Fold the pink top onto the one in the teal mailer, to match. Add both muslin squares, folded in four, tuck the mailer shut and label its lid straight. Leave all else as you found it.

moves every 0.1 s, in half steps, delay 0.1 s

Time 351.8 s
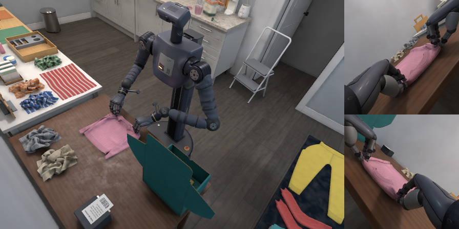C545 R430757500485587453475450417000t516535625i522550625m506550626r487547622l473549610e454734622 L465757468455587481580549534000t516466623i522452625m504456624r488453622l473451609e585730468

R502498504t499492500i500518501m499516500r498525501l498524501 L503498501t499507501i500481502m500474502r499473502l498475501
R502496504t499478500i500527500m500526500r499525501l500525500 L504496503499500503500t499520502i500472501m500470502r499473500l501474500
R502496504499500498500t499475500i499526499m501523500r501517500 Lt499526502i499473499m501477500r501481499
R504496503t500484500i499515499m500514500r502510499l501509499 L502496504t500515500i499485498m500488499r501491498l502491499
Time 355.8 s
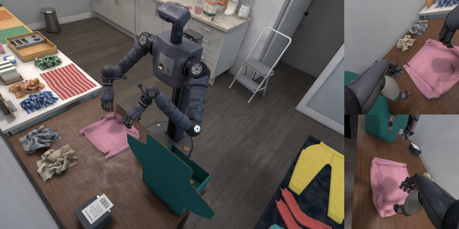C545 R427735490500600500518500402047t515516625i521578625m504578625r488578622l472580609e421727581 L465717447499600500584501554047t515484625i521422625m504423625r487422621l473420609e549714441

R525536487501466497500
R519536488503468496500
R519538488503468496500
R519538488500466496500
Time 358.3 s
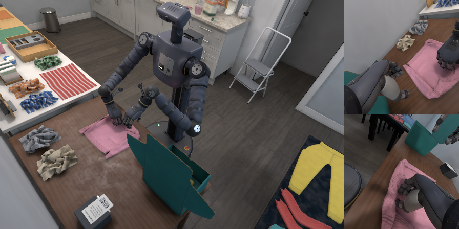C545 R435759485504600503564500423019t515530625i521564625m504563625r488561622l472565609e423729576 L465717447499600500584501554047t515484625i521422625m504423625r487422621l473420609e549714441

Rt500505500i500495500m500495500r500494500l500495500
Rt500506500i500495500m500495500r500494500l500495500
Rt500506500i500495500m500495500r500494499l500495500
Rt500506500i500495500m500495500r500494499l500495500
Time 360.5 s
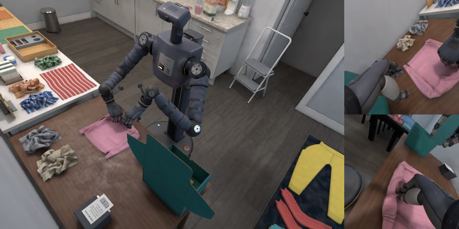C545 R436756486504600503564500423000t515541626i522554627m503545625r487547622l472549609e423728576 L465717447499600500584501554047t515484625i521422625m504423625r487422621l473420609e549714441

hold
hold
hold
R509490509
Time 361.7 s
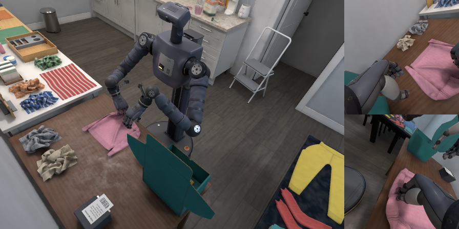C545 R445749496504600503564499423000t515542626i522554627m503545625r487547622l472549609e424730585 L465717447499600500584501554047t515484625i521422625m504423625r487422621l473420609e549714441

R520520521502504499500
R518524522502504499500
R518524522500504500500
R520526521
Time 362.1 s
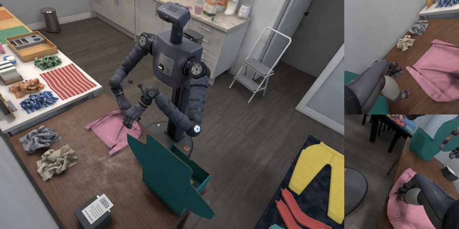C545 R449753501505600503562500421000t515542626i522554627m503545625r487547622l472549609e426731589 L465717447499600500584501554047t515484625i521422625m504423625r487422621l473420609e549714441

R517526521
R511516512
hold
hold
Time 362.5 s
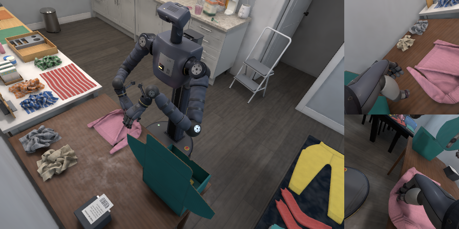C545 R452758504505600503561500421000t515542626i522554627m503545625r487547622l472549609e429732595 L465717447499600500584501554047t515484625i521422625m504423625r487422621l473420609e549714441

hold
R499500498t506547473r500501500
R498502496t504532484i498483492m501500497r499508501l498507501
R498502496t501502497i499504499m500516501r499520501l497518502
R498500496t500476499i499521499m499533503r499527500l500528500
R498500496t500471499i499520499m501527501r500519499l502522499
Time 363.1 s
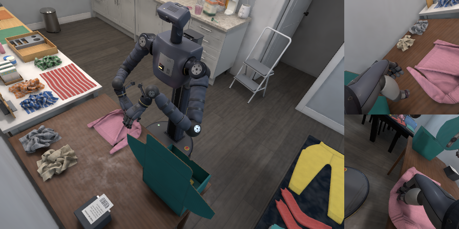C545 R451758503505600503561500421000t515543625i521557627m504550624r487555623l470557611e429732594 L465717447499600500584501554047t515484625i521422625m504423625r487422621l473420609e549714441

R498500496t499472499i500520498m501518499r501509499
R498500496501500502500t499489500i500507499m501505499r501506499l502505499
R498500496r501505500
R498500496
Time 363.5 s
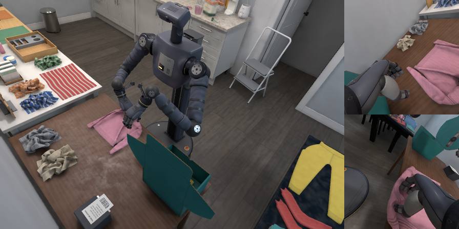C545 R451758503504600503561500421049t515515624i521579625m504578625r487574622l472579610e428732594 L465717447499600500584501554047t515484625i521422625m504423625r487422621l473420609e549714441

R496498497500502500500t500501500l500501500
R496480497500506500500
R494460496500510500500
R494450496500510500500
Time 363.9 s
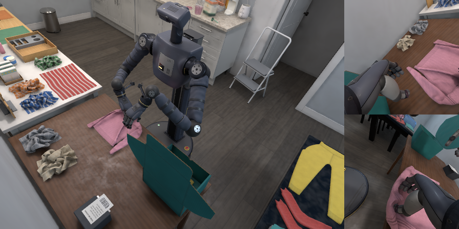C545 R450755502504600504559501419047t515516625i521578625m504578626r488578622l473580609e427732592 L465717447499600500584501554047t515484625i521422625m504423625r487422621l473420609e549714441

R491450496500512500500
R472454494498520501500
R453460492499526503500e491492496
R445462492499528503500e490492494
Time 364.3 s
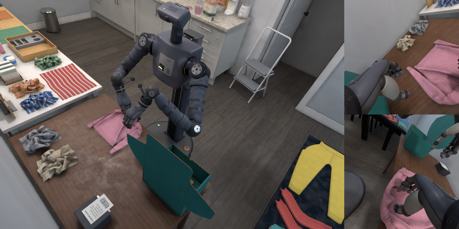C545 R445745501504600502548500412047t515516624i521578625m504578626r488578622l473580609e425730590 L465717447499600500584501554047t515484625i521422625m504423625r487422621l473420609e549714441

R443464493499528503500
R443464493500528504500
R444462490498528505500
R444462490497530504500
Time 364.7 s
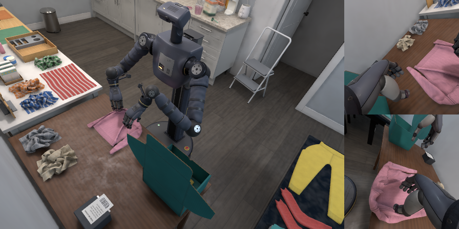C545 R433737499502600501529501404047t515516624i521578625m504578626r488578622l473580609e421728589 L465717447499600500584501554047t515484625i521422625m504423625r487422621l473420609e549714441

R441464489499530503500
R433470482501530502500
R421476473501532502500
R417476468500534500500
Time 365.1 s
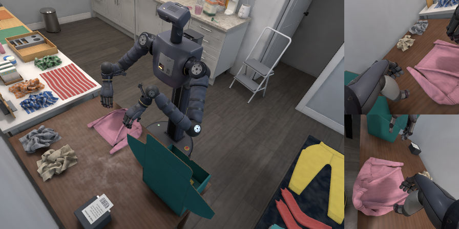C545 R419730496500600501506501400047t515516624i521578625m504578626r488578622l473580609e417724584 L465717447499600500584501554047t515484625i521422625m504423625r487422621l473420609e549714441

R422478470500532500500
R453486481499520503500
R486496494499508503500
hold
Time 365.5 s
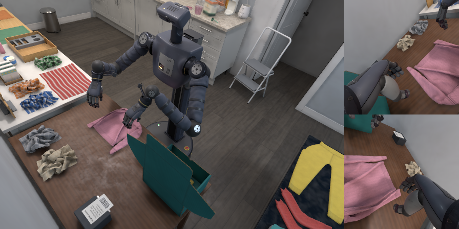C545 R405726490500600500487500401047t515516624i521578625m504578626r488578622l473580609e415722580 L465717447499600500584501554047t515484625i521422625m504423625r487422621l473420609e549714441

R503500501
R499502498500498500500 L497502499500502500500
R498510492500490500500 L487514496500514500500
R497518486500482500500 L478528491499528498500
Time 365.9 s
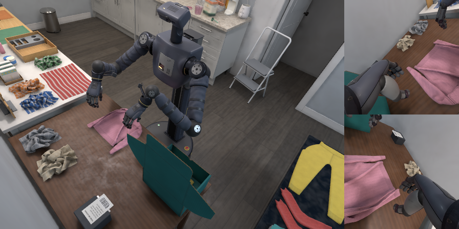C545 R406726490500600500487500401047t515516624i521578625m504578626r488578622l473580609e415722580 L465717447499600500584501554047t515484625i521422625m504423625r487422621l473420609e549714441

R495522482500480500500 L472534489499534498500
R494522483500480500500 L470532490500534500500
R494522483500478500500 L471532492501534502500
R495522482500478500500 L471532492501534502500
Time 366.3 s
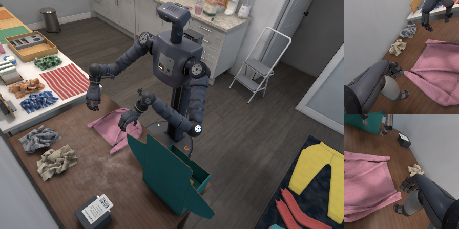C545 R405731487500600501503501400047t515516624i521578625m504578626r488578622l473580609e414721578 L458724445500600500595500530047t515484625i521422625m504423625r487422621l473420609e551714441

R495522482498480501500 L471534492500534500500
R495522482498480501500 L470532490500534500500
R495522482499478498500 L470532490500534500500
R494522483499478498500 L470532490500534500500
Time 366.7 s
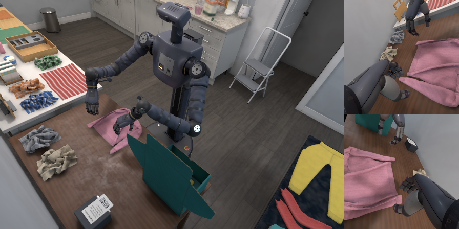C545 R403736483500600500519500402047t515516624i521578625m504578626r488578622l473580609e414720574 L452731443500600500600500504047t515484625i521422625m504423625r487422621l473420609e548714441

R494524483500480500500 L471532492500534500500
R494524483500480500500 L471532492501534502500
R494526483500476500500 L473536491501534502500
R491530482501474497500 L474540488502532499500
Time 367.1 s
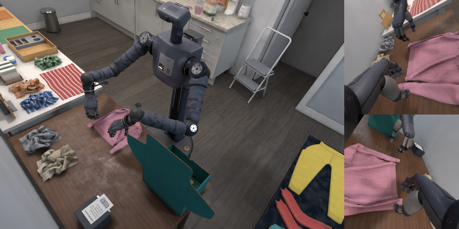C545 R402741479500600500535500406047t515516624i521578625m504578626r488578622l473580609e413719570 L445739441500600501598500478047t515484625i521422625m504423625r487422621l473420609e543713441

R491534482503474496500 L474540488504530498500
R491534482503472496500 L475542490504530498500
R488534481503472496500 L476542488504530498500
R489534483500474496500 L477540489504528498500
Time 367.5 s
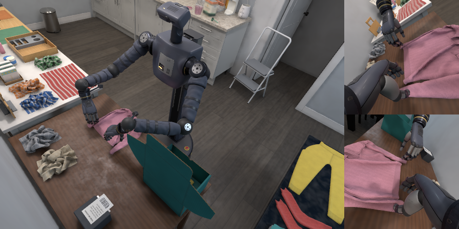C545 R400748475502600502552501414047t515516624i521578625m504578626r488578622l473580609e413717564 L440747439502600503591499459047t515484625i521422625m504423625r487422621l473420609e536712442

R495534489501484497500 L486538494503518501500
R499534498 L496536500
R501534502 L501534502
R501532502 L503532501
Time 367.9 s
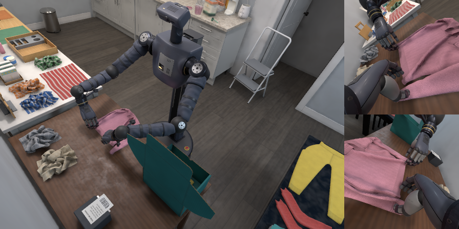C545 R399756473504600503562500421047t515516624i521578625m504578626r488578622l473580609e414715558 L437756438503600505585500447047t515484625i521422625m504423625r487422621l473420609e529713445

R500520500 L502522499
hold
L500500500
hold
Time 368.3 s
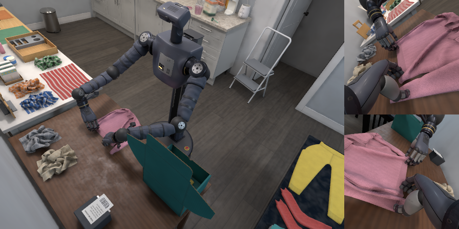C545 R399760473504600503562500421047t515516624i521578625m504578626r488578622l473580609e415716558 L437760438502600504585500447047t515484625i521422625m504423625r487422621l473420609e529714446

hold
R500502500 L500504500
R500504500 L500506500t499500499
R500504500 L500508500
hold
R500504500 L500508500m500499501
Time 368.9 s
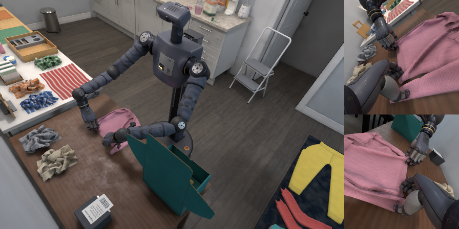C545 R399760473504600503562500421047t515515624i521578625m504578625r488578622l473580609e415716558 L437760438502600504585501447047t515485624i521423625m504423625r487422621l473420609e529714446

R500506500
hold
Lt500499501
Lm499498501
Rt501501500 Li500499501
Rt501505500i500496500m500496500r500495500l500497500 Lt500495500i500503500m500503500r500504500l500504500
Rt500505500i500495500m500495500l500496500 Li500505500m500505500r500505500l500505500
R501506497t500505500m500495500r500495500 L498510501t500495500i500506500r500505500l500505500
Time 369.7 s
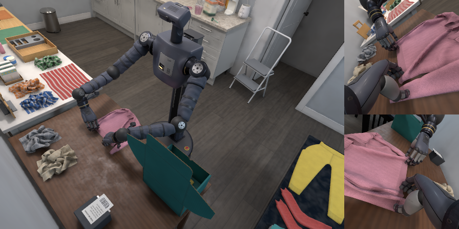C545 R399760473504600503562500421042t515518625i521575625m504575625r488575622l473578609e415716558 L437760438502600504585500447043t515483625i521425625m504425625r487425621l473423609e529714446

R503506496t500505500i500495500m500495500r500494500l500496500 L497508504t500495500i500505500m500505500r500505500l500505500
R503506496i500495500m500495500r500494500l500496500 L497508504t500495500i500505500m500505500r500505500l500505500
R503506496t500505500m500495500r500494500l500496500 L496508504t500495500i500506500m500505500r500505500l500505500
R503506496t500505500i500495500m500495500r500494500l500496500 L496510504t500495500i500506500m500504500r500505500l500505500
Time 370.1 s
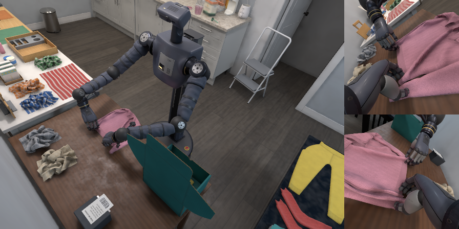C545 R400760473504600503562500421034t515521625i521570625m504570625r488569622l473574609e415716558 L437760439502600504585500447034t515480625i521430626m504431625r487430621l473428609e529714446

R503506496t500505500i500495500m500495500r500494500l500496500 Lt500494500i500506500m500504501r500505500l500505500
R503506496t500506500i500495500m500495500r500494500l500495500 L497510504t500494500i500506500m500504501r500505500l500505500
R503506496t500506500i500495500m500495500r500494500l500495500 L497510504t501493499i500506499m500505500r500505500l500505500
R503506496t500506500i500495500m500495500r500494500l500495500 L496510502t501493500i500507500m500505500r500505500l500505500
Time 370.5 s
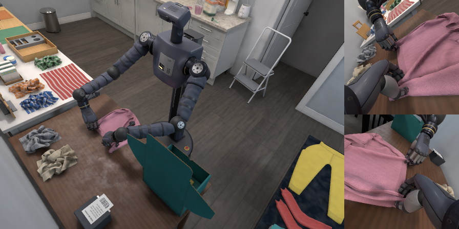C545 R401760472504600503562500421022t515527625i521565625m504563625r488560622l472568609e415716557 L436760440502600504585500447022t515475625i521437626m504437625r487437622l472435609e528714446

R504506496t500506500i500495500m500495500r500494500l500495500 L496510502t500493500i500506500m500505500r500505500l500505500
Rt500507500i500494500m500495500r500494500l500494500 L497508504i500506500m500505500r500505500l500505500
R503506496t500507500i500494500m500495500r500494500l500494500 L497510504t500493499i500507499m500505500r500505500l500505500
R504508496t500507500i500494500m500495500r500494499l500494500 L496510502t500493499i500507499m500505500r500505500l500505500
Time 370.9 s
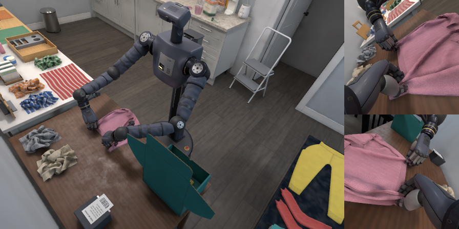C545 R401760471504600503562500421010t515534625i521559626m504557626r488553622l472560610e416716557 L435760440502600504585500447011t514469625i521443626m504443625r487443622l472442609e527714447

Rt500507499i500493499m500494499r500494499l500494500 L496508502t501493499i500507499m500505500r500505500l500505500
R503506496t500508499i500493499m500494499l500494500 L496508502t500494500i500506499m500505500r500505500l500505500
R503506496t500508499i500493499m500495499l500494500 Lt500499500i500506499m500505500r500505500l500505500
R503508496t500503499m500495500l500494500 L499510503i500506499m500506500r500505500l501505500
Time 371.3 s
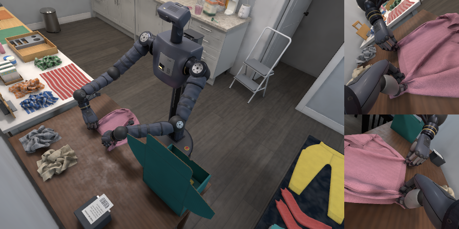C545 R402760470504600503562500421002t515537626i521554626m504553626r488547621l472553610e416716556 L434760441502600504585500447004t515467625i522448626m504448626r487449622l472448609e526714447

R504508498i500493499m500494500 Lt501494498i499503499m500501499
R502506499t501513496m500497498 L500510500t502477493i498510496m501504497
Rt503530488i499486494m501494496 Lt505462484i497517492m501508495
Rt506545477i498479489m501491493 Lt507454475i497524487m501512493
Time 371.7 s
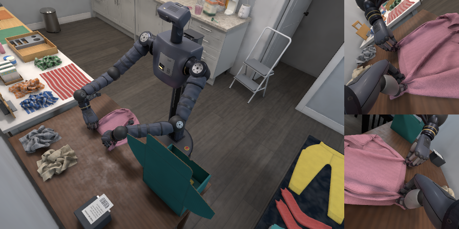C545 R402760470504600503562500421000t515536626i522551626m504551626r488547621l472549610e416716556 L434760441502600504585500447002t514466625i522449626m504449625r487453622l473451609e526714447

Rt506548473i497476487m501488493
hold
R499504498 L500506500t506456475
R497494499500506500500 L498496501501496497500i496526487
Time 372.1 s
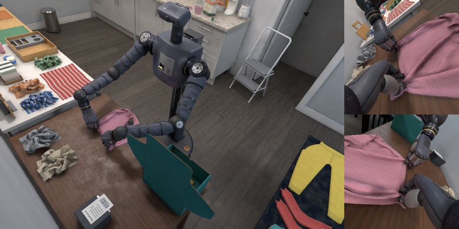C545 R402760470504600503562500421000t515539625i521553626m504553626r488547621l472549610e416716556 L434760441502600504585500447000t515464625i522448626m501449625r487453622l473451609e526714447

R497482499500510500500 L496484502501492497500
R496472502499512498500 L496472502500490500500
R496466502499512498500 L497466504500488500500m504512494
R496460504500516500500 L497460504500484500500
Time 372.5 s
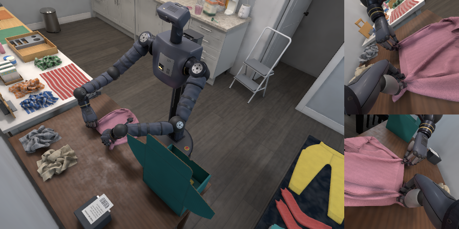C545 R402755470505600503555499416000t515539625i521553626m504553626r488547621l472549610e415717558 L433755442503600505588499453000t515463624i522447626m501449625r487453622l473451609e527713446

R494456505500522500500 L496456504500478500500
R495456507500524500500 L496454504500476500500
R495454507500522500500 L498454505500478500500
R495454507500522500500 L498454505500478500500
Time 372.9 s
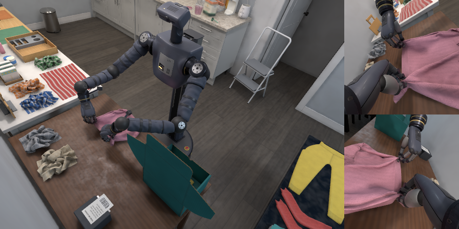C545 R400746472505600502542500409000t514539625i521553626m504553626r488547621l472549610e414717561 L433746442502600505594499467000t515463624i522447626m501450625r487453622l473451609e529712445

R495458507500522500500 L498458505500478500500
R496474504502514499500 L497474504500486500500
hold
hold
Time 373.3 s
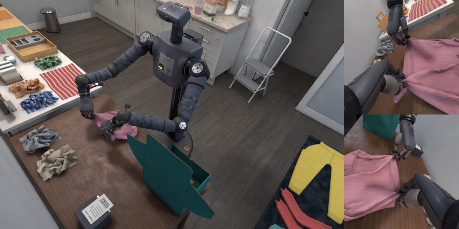C545 R399739473506600502530500405000t514539625i521553626m504553626r488547621l472549610e413716564 L432739443502600505598499479000t515463624i522447626m501450625r487453622l473451609e530711444

hold
hold
R505478509498504501500 L505478509500496500500
R508456516499510503500 L507456514500490500500
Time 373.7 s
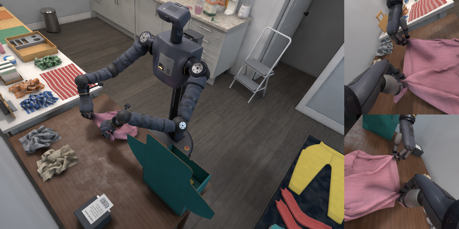C545 R400737473506600501529500404000t514539625i521553626m504553626r488547621l472549610e412716564 L432738444502600506598499480000t515463624i522447626m501450625r487453622l473451609e530711443

R508448521501512502500 L509444518500488500500
R508448521502510499500 L509446518500490500500
R507448519500510500500 L508448516500490500500
R508448516500512500500 L508448516500488500500
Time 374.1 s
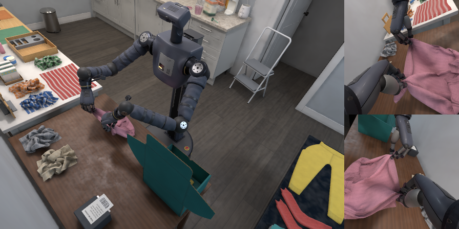C545 R401727477505600501522500403000t514539625i521553626m504553626r488547621l472549610e411715566 L434727447501600505599500487000t515463624i522447626m501450625r487453622l473451609e530710442

R507448519500512500500 L507448519500488500500
R507448519500510500500 L508446521500490500500
R507448519500510500500 L508446521500490500500
R509448518502510499500 L509446518500490500500
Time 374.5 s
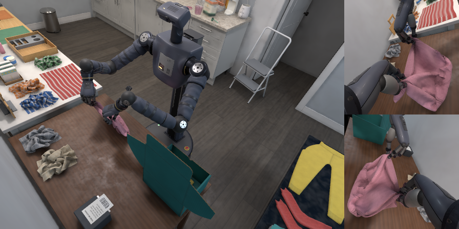C545 R403715481505600500513500401000t514539625i521553626m504553626r488547621l472549610e408712568 L436715452500600505600500496000t514462624i522447626m501449625r487453622l473451609e528706440

R511446517502510499500 L511446517500490500500
R513444518500508500500 L514444515502492499500
R515442517500508500500 L515442517502492499500
R515442517500508500500e480468496 L516442519500492500500
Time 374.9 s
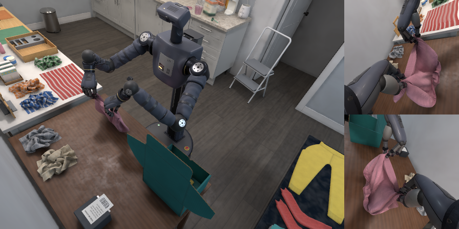C545 R405704485505600500507500400000t514540625i521553626m504553626r488547621l472549610e406709567 L438704455500600506600500502000t514462624i522447626m501449625r487453622l473451609e527703439

R515442517500506500500e475460504 L515444517500492500500
R515442517500506500500e471452510 L515442517499494498500
R515442517502508499500e469444514 L515442517499494498500
R516444519502508499500e468440516 L515442517500492500500e490454485
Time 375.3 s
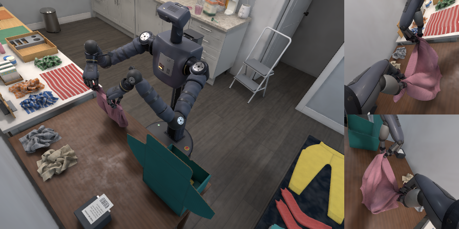C545 R409692488504600500501500400000t514540625i521553626m504553626r488547621l472549610e401701568 L442691458500600505600500508000t514462624i522447626m501449625r487453622l473451609e523697437

R515444517500508500500e475444513 L515442517500492500500e503438474
R517442516500508500500e479444511 L515442517500492500500e506430472
R517442516500508500500e480442510 L515442517500492500500e503434479
R515446517500506500500e483444511 L515448517502494499500e504438482
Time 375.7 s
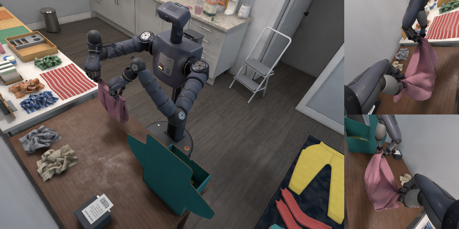C545 R413678492504600500494500400000t514540625i521553626m504553626r488547621l472549610e394685571 L445677463499600505599500515000t514462624i522447626m501449625r487453622l473451609e522681432

R508466512500504500500e489464510 L510468511502496499500e505458488
L504488503
hold
hold
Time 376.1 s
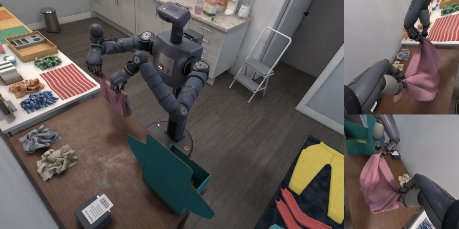C545 R414673494504600500492500400000t514540625i521553626m504553626r488547621l472549610e393680572 L447673464499600506599500517000t514462624i522447626m501449625r487453622l473451609e523675430

hold
hold
hold
hold
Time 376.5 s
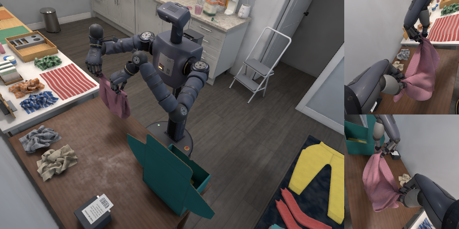C545 R414674494504600500493500400000t514540625i521553626m504553626r488547621l472549610e393680572 L446673464499600506599500517000t514462624i522447626m501449625r487453622l473451609e523675431

hold
hold
hold
hold
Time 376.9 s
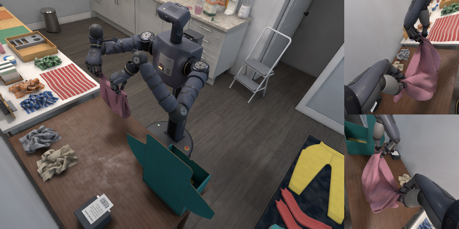C545 R414674494504600500493500400000t514540625i521553626m504553626r488547621l472549610e393680572 L446673464499600506599500517000t514462624i522447626m501449625r487453622l473451609e523676431

hold
hold
hold
hold
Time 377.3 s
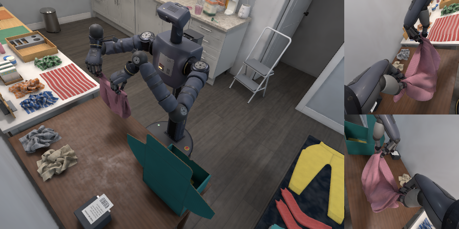C545 R414674494504600500493500400000t514540625i521553626m504553626r488547621l472549610e393680572 L446673464499600506599500517000t514462624i522447626m501449625r487453622l473451609e523676431

hold
hold
hold
hold
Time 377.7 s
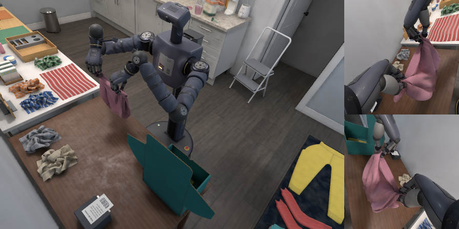C545 R414674494504600500493500400000t514540625i521553626m504553626r488547621l472549610e393680572 L446673464499600506599500517000t514462624i522447626m501449625r487453622l473451609e523676431

hold
hold
hold
hold
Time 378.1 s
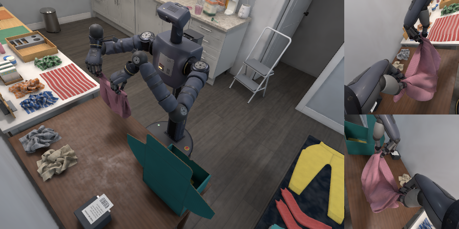C545 R414674494504600500493500400000t514540625i521553626m504553626r488547621l472549610e393680572 L446673464499600506599500517000t514462624i522447626m501449625r487453622l473451609e523676431

hold
hold
hold
hold
hold
